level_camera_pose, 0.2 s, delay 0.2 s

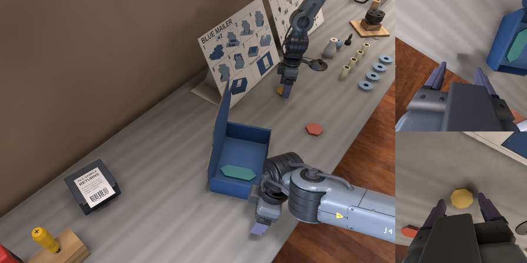R 352 808 942, 0 100 0, 13 0 99, 79. L 152 713 339, -9 100 2, 25 0 97, 70. Base. Camera 1625, -1 75 66, 100 1 0
R588702486500600500513500599079 L538678335491600502525500597070 B500500500

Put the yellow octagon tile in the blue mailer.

R588705486500600500515500599039
